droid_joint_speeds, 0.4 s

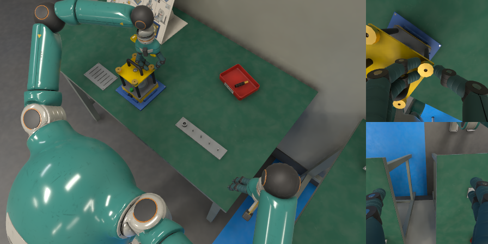R joints 115 127 -54 119 122 -109 -61, 322 -427 203, 1 1 -100, 0 100 1, 126, tips 0 -75 146, 12 74 147, -12 74 147. L joints 150 68 -100 98 -62 88 -3, 513 163 152, -1 0 -100, 51 -86 0, 18, tips 0 18 144, 12 -18 146, -12 -17 145. Torso joints 320. Base. Camera 97 -376 968, 33 31 -89, 65 -76 -2

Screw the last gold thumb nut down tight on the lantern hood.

[0.00, 0.00, 0.00, 0.00, 0.00, 0.01, 0.00, 0.00, 0.000, 0.000, 0.000, 0.000, 0.000, 0.000, 0.000, 0.000, 0.000, -0.13, 0.02, 0.19, 0.02, -0.08, 0.09, -1.54, 1.00, 0.000, -0.060, -0.033, 0.000, 0.049, -0.023, 0.000, 0.048, -0.022, 0.002, 0.000, 0.000, 0.000]
